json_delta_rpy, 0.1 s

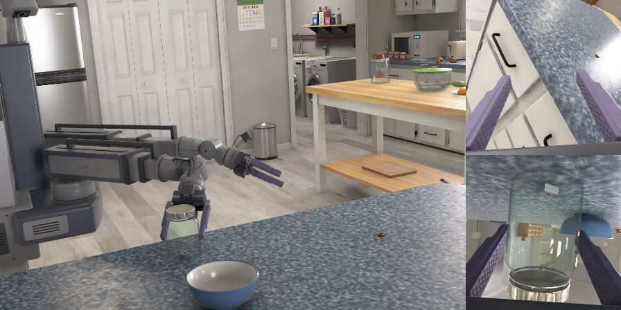R 232 -716 971, -45 -80 -41, 87 -49 0, 80. L 619 -460 983, 63 -69 -36, -41 -69 60, 80. Camera -114 -1927 1451, 36 90 -23, 92 -39 -7

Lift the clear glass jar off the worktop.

{"right": {"position": {"x": -1.2, "y": -2.1, "z": -0.3}}}
